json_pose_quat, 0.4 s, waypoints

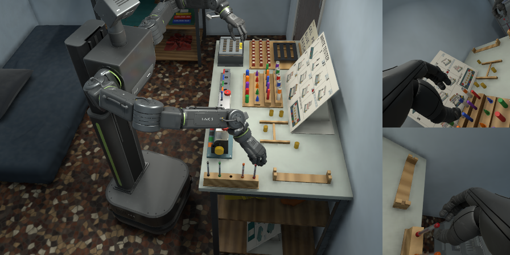R 679 -182 161, -1 0 -100, 97 -25 -1, 22, tips 13 22 105, 20 57 105, 5 57 105, -8 34 55, -17 33 50. L 439 375 293, 31 -15 -94, -85 40 -34, 41, tips 12 -13 104, 20 -66 105, 5 -66 105, -8 -34 55, -18 -33 50. Base. Camera 831 -978 1190, -31 62 -72, 92 38 -7
{"right": {"position": [0.679, -0.182, 0.161], "rotation": [0.002, -0.789, -0.614, 0.002], "gripper": 0.022, "thumb": [0.013, 0.022, 0.105], "index": [0.020, 0.057, 0.105], "middle": [0.005, 0.057, 0.105], "ring": [-0.008, 0.034, 0.055], "little": [-0.017, 0.033, 0.050]}, "left": {"position": [0.439, 0.375, 0.293], "rotation": [0.093, -0.530, 0.830, -0.146], "gripper": 0.041, "thumb": [0.012, -0.013, 0.104], "index": [0.020, -0.066, 0.105], "middle": [0.005, -0.066, 0.105], "ring": [-0.008, -0.034, 0.055], "little": [-0.018, -0.033, 0.050]}, "base": [0.000, 0.000, 0.000]}

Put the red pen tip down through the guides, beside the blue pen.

{"right": {"position": [0.682, -0.184, 0.145], "rotation": [-0.001, -0.791, -0.612, 0.000], "gripper": 0.023, "index": [0.020, 0.057, 0.106], "little": [-0.018, 0.033, 0.050]}, "left": {"thumb": [0.012, -0.012, 0.105], "index": [0.021, -0.067, 0.105]}}
